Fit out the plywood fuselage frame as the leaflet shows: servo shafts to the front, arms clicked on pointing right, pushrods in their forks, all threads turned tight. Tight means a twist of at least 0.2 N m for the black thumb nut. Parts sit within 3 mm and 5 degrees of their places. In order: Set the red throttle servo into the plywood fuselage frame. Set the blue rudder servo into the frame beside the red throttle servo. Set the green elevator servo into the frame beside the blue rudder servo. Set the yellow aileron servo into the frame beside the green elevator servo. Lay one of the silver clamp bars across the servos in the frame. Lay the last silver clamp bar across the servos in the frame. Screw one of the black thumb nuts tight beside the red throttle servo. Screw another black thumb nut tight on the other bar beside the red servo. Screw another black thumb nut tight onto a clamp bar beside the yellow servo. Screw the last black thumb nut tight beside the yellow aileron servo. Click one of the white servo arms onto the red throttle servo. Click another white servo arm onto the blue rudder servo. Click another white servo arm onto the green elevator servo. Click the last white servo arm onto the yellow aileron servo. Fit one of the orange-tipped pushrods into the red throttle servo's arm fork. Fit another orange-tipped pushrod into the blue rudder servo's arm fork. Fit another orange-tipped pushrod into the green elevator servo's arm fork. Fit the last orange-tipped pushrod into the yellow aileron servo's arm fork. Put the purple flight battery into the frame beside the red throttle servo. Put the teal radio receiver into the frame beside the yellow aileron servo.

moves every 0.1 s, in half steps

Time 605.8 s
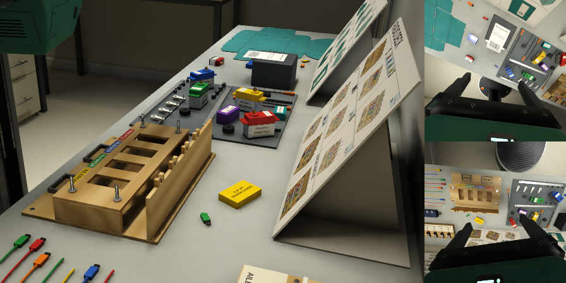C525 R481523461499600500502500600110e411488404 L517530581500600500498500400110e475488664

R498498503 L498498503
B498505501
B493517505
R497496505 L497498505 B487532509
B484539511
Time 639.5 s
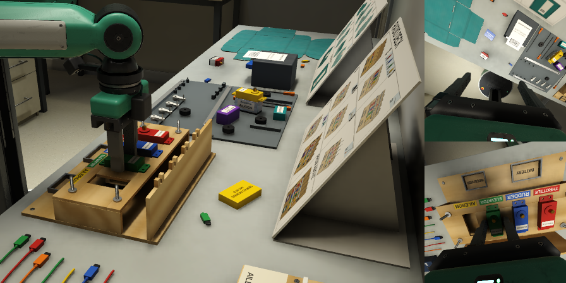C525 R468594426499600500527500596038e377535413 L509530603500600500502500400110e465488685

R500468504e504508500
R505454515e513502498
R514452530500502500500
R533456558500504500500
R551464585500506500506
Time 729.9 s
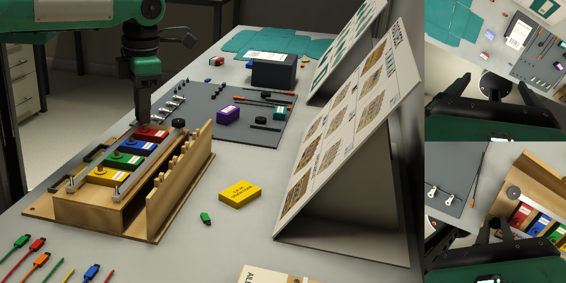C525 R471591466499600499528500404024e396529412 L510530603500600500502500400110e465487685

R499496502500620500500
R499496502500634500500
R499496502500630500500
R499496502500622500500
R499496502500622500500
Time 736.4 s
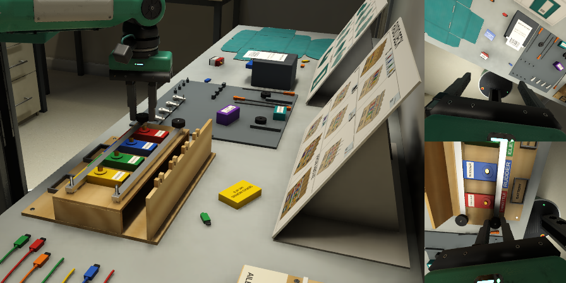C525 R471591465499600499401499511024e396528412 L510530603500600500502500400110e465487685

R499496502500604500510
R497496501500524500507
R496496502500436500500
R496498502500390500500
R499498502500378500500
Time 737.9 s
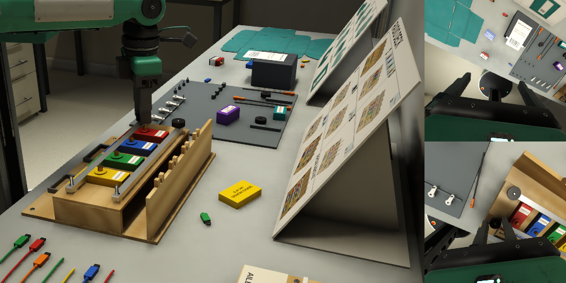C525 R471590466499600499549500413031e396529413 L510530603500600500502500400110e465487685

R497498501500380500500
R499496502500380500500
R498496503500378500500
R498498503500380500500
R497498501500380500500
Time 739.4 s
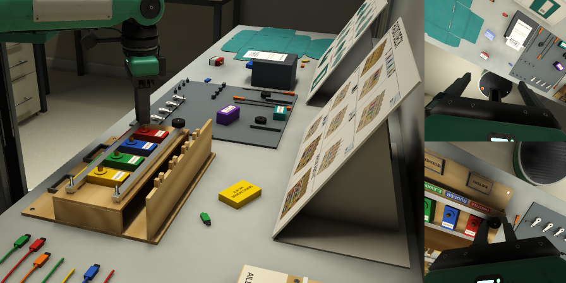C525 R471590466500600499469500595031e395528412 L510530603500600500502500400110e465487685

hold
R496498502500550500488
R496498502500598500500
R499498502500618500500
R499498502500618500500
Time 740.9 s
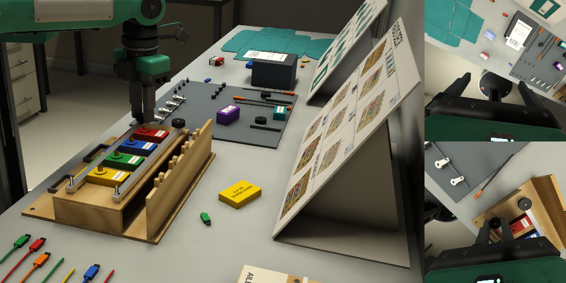C525 R471590466499600499567500426024e396529412 L510530603499600500502500400110e465487685

R497498501500620500500
R497498501500620500500
R497498501500622500500
R497496501501620498500
R496496502501620498500
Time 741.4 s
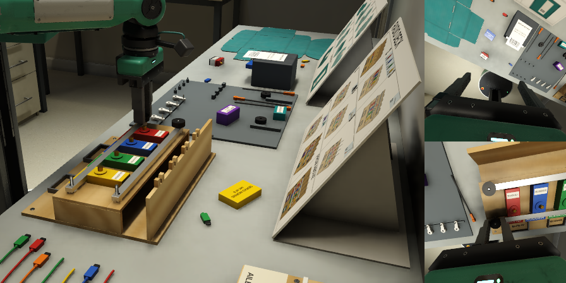C525 R471591465499600499465499406024e396529412 L510530603500600500502500400110e465487685

R496496502500622500500
R499496502500622500500
R500498500500622500500
R498498499500622500500
R497498501500616500500
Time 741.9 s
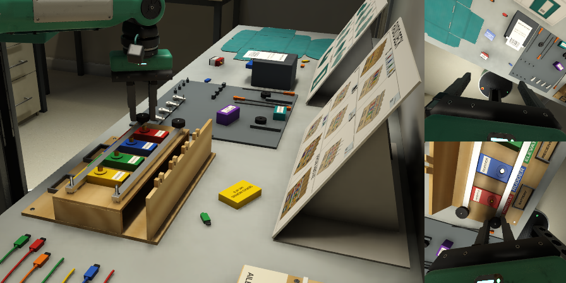C525 R471590465499600499401499487025e395529412 L510530603500600500502500400110e465487685

R497498501500574500500
R498498503500530500500
hold
hold
R498498503500502500510
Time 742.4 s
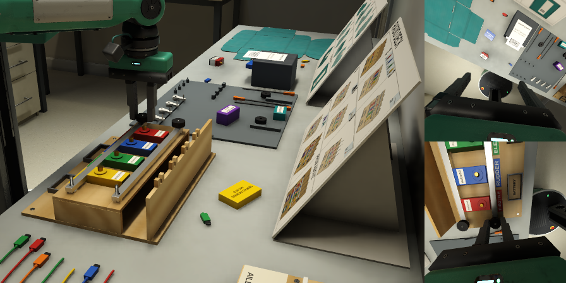C525 R471590465499600499402500519024e396529412 L510530603500600500501500400110e465487685

R498498503500502500508
hold
hold
R497494501
R497482501
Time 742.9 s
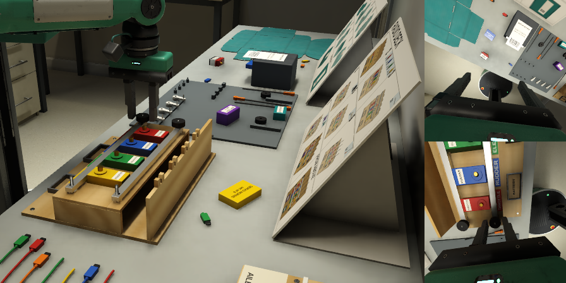C525 R471590466499600499402499520032e396529412 L510530603500600500502500400110e465487685

R501470503
R517466511500498500500
R537468523500496500505e554542508
R567476539500494500500e592574522
R595480552498492499500e626594540
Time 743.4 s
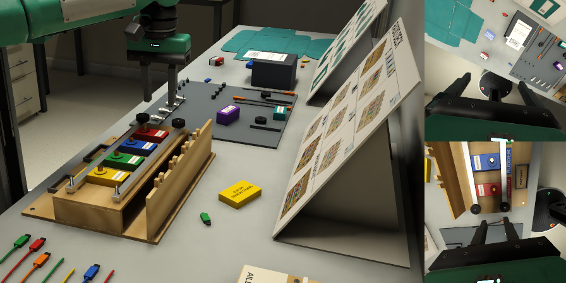C525 R481583471499600500401499517037e406537414 L509530603500600500502500400110e465487685

R609492560500490500500e638590555
R617498565498490499500e639568565
R617504565498490499500e629534568
R617510565498490499500e619502566
R617520563498490499500e608498569
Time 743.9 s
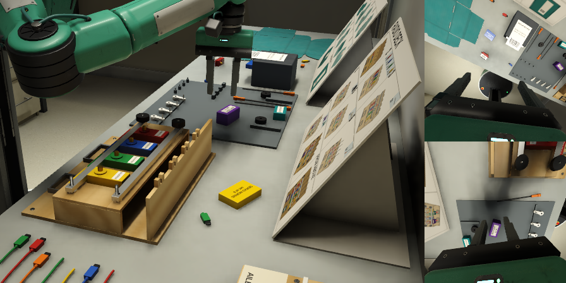C525 R512584488499600499400499508037e440550431 L510530603500600500502500400110e465486685

R613530560499490497500
R595542552499492497500
R572548540499494497500
R541542521
R518534509
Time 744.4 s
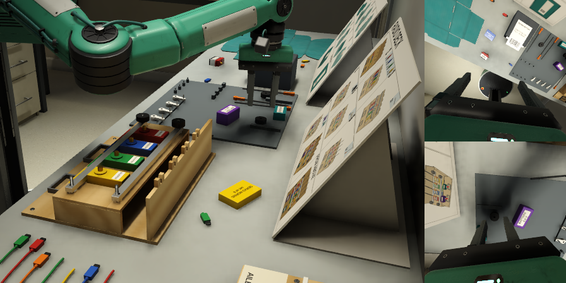C525 R532595498499600498400499502037e457554446 L510530604500600500502500400110e465487685

R503520502
hold
hold
R498498499
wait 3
R498498499
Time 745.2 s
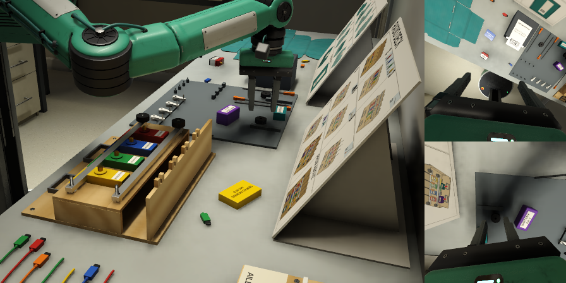C525 R532597498500600499400500502037e457555447 L510530604500600500502500400110e465487685

hold
hold
hold
R497506501e504514505 Le500510496
R496514502500498500500
R498524503
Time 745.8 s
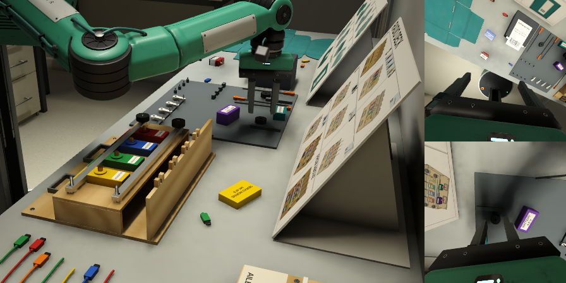C525 R532599498500600499400500502037e457557447 L510531604499600500501500400110e464488685

R499524502500500500500
R497524501
R499514502
R499508502
R497506501
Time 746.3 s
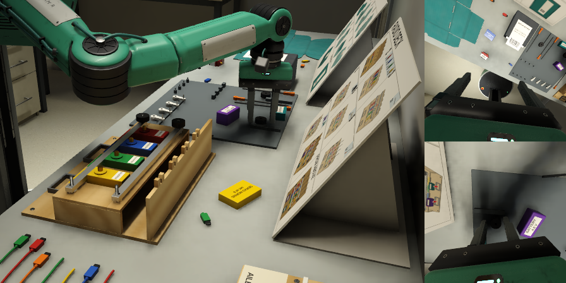C525 R532604498499600499400499502037e456559447 L510530603500600500501500400110e464487685

hold
hold
R499498502500500500463
hold
hold
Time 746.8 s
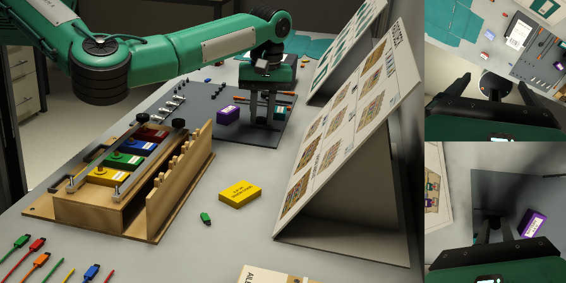C525 R532605498499600499400499502024e456559447 L510530604500600500502500400110e464487685

hold
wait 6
R497482501500498500500
R493466496500492500500
R485448479500472500500
R471438459500450500500
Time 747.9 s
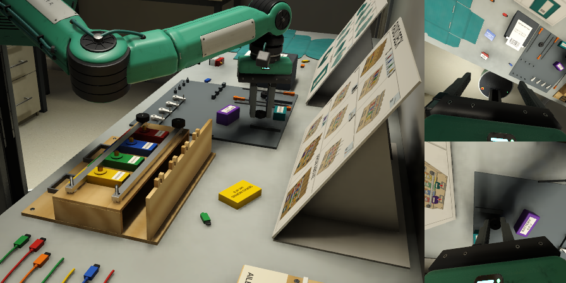C525 R531599496499600499400499493024e456557445 L510530604499600500502500400110e464487685

R459438437500422500500
R449446419499400502500
R442454410499390502500
R441464409499386502500
R441472412499386502500
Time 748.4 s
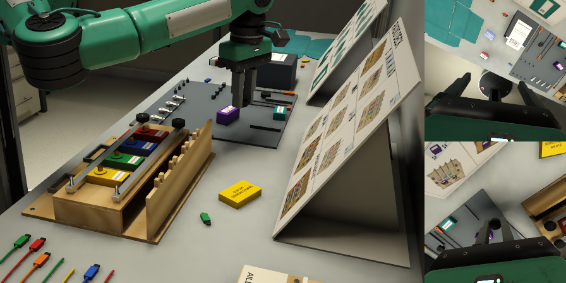C525 R518586476500600498441498419024e440547430 L510530603500600500502500400110e464487685

R441476412499384502500
R440480411499384502500
R439482408499384502500
R441484409500384500500
R441486412500386500500
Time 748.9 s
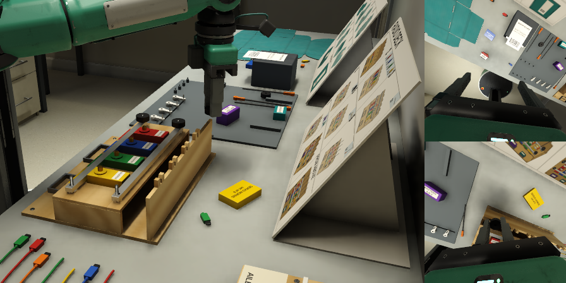C525 R503581452500600499541499409024e418538418 L510530603500600500502500400110e464488685

R441488412499386502500
R440492414499384502500
R440494411499384502500
R438496410499384502500
R440498411499384502500
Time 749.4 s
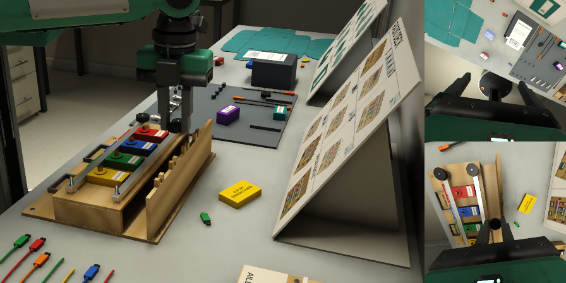C525 R488579428500600499599500490024e396529412 L510530603500600500502500400110e464488685

R442502410499386502500
R444504411499386502500
R445508414499390502500e455480500
R452510426499404502500
R460514440499422502500
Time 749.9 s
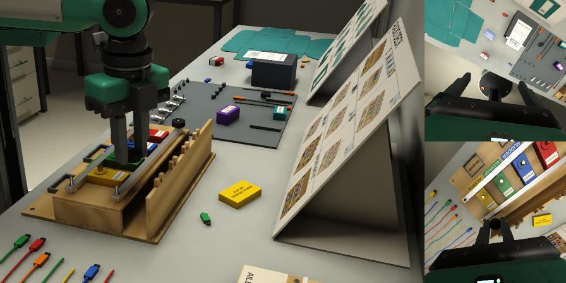C525 R474581405499600500564501577024e382521412 L510530603500600500502500400110e464488685

R472516462499446502500
R485514479499468502500
R495508492
R498502499498496499500
hold
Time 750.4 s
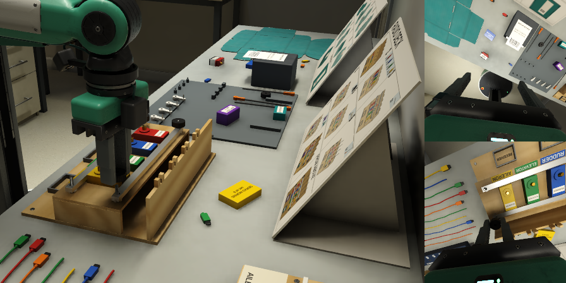C525 R470585399499600499541502591024e379520413 L510530603500600500502500400110e464488685

R496498502
hold
hold
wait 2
R498502503
R497506505502500501500
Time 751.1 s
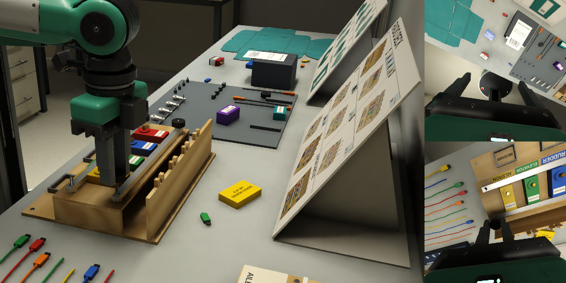C525 R470585399499600499541502591024e379520413 L510530603500600500502500400110e464488685

R495508504
R497506501
R499504502
R499504502
hold
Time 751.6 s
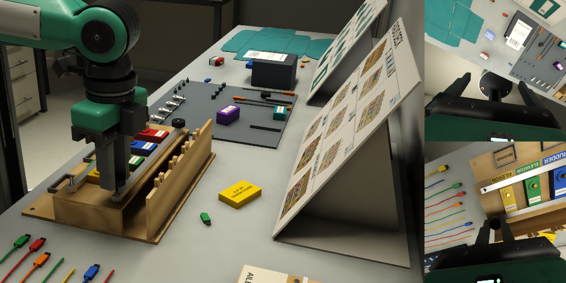C525 R470588399498600499541501591024e380520413 L510530603500600500502500400110e464488685

hold
hold
R497502501
R497506501
R499508502
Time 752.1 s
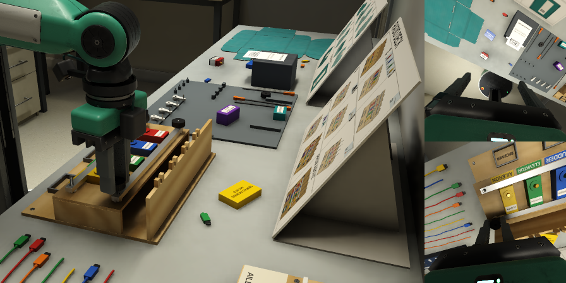C525 R470589399498600500541501591024e380520413 L510530603500600500502500400110e464488685

R499506502498508499504
R499504502499548497500
R499500502499592497500
R499498502499616497500
R501498503499622497500e506506499
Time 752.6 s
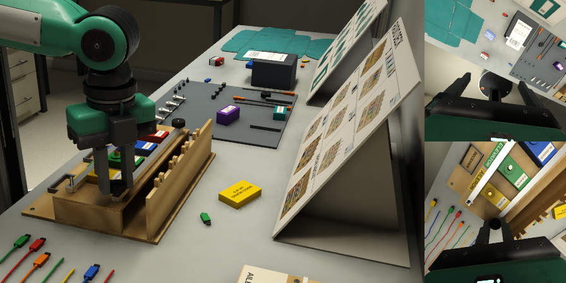C525 R470590399499600499588501547024e380519413 L510530604500600500502500400110e464488685

R501498503498622499500
R502498501498620499500
R500498500499622497500
R500498500499620497500
R500498500498620499500
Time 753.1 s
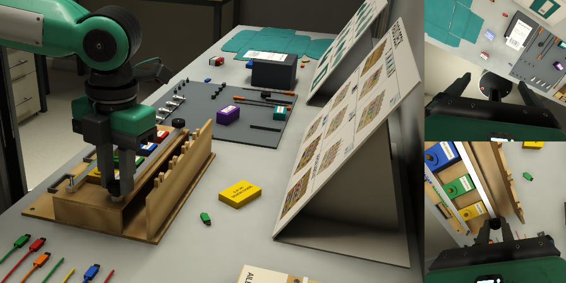C525 R471590399499600499582500443024e380520413 L510530603500600500502500400110e464488685

R500498500498620499500
R500498500498622499500e506508499
R498498499498622499500
R498498499498622499500
R498498499498622499500
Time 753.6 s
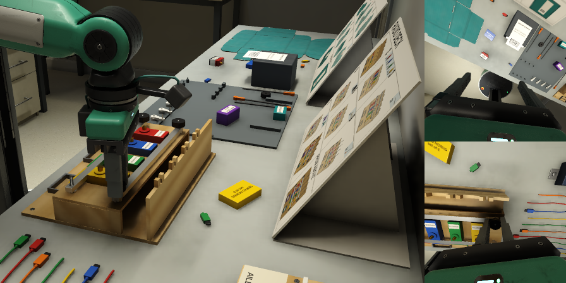C525 R471590399499600500486499401024e380520413 L510530603500600500502500400110e464488685

R498498499498622499500
R498498499498620499500
R497498498498620499500
R497498498498622499500e501510498
R496498500498622499500
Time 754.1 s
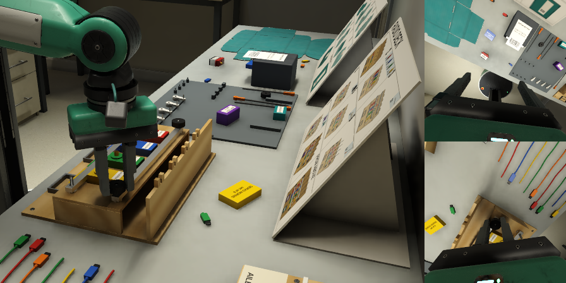C525 R470590398499600499406499467024e380520413 L510530604500600500502500400110e464488685

R497496501498622499500
R497496501500622500500
R497496501498620499500
R496496502498620499500
R496496502499622497500
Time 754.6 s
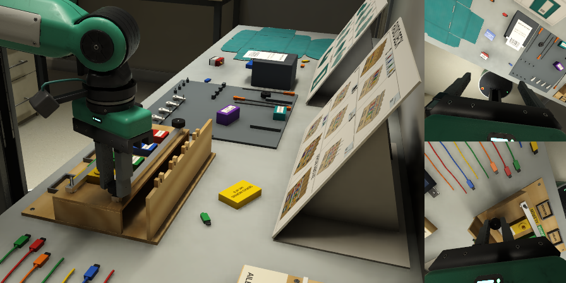C525 R470590399499600499428500569024e380520413 L510530603500600500501500400110e464488685

R496496502499622497500
R498496503501604498510
R499496502500524500508
R501498503500436500500
R501498503500388500500e508512498
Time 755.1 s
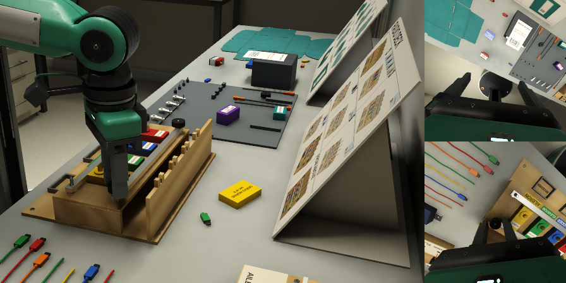C525 R470590399499600500443500582032e380519413 L510530603500600500502500400110e464488685

R501498503500380500500
R499498502498380499500
R497498501498380499500
R499496502500380500500
R499496502499380502500
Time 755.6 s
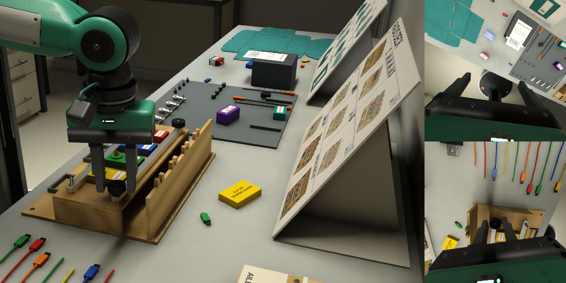C525 R470590399499600500401499488032e380519413 L510530603500600500502500400110e464488685

R499498502499380502500
R498498503500380500500
R498496503500380500500e498508499
R497496501500378500500
R499498502500378500500
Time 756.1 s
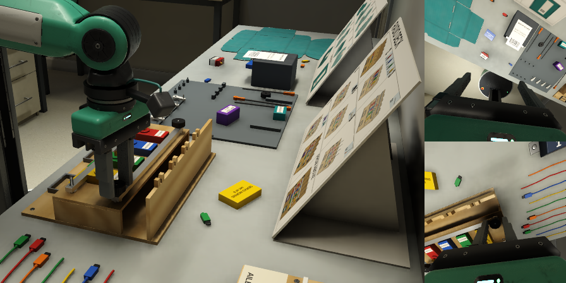C525 R470590399499600499465499406032e380520413 L510530603500600500501500400110e464488685

R499498502500380500500
R499496502500380500500
R497498501500380500500
R496498502500378500500
R498496503500380500500
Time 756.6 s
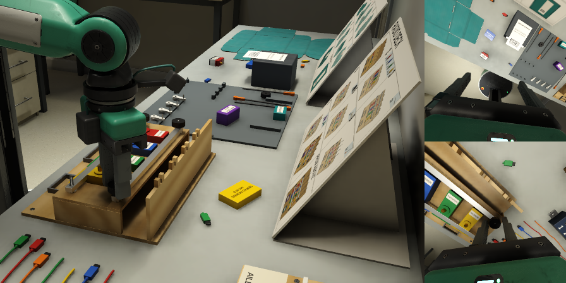C525 R470590399499600499568500426032e380519413 L510530603500600500502500400110e464488685

R499496502500380500500e501512498
R499498502500380500500
R499498502500380500500
R496498502499380502500
R499496502500380500500
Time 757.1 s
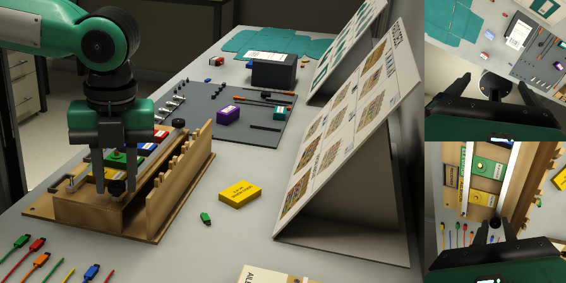C525 R470590399499600499597501525032e380520413 L510530603500600500502500400110e464488685

R499496502500378500500
R497498501500380500500
R497498501497388501500
R499498502498428499500
R498496503500472500500
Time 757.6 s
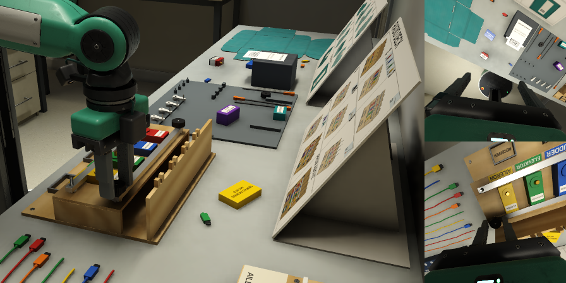C525 R470590399500600499543501590032e380520413 L510530603500600500502500400110e464488685

hold
R499496502500500500500
R499498502
R499498502500508500487
R499498502500548500500
R497496501500592500500
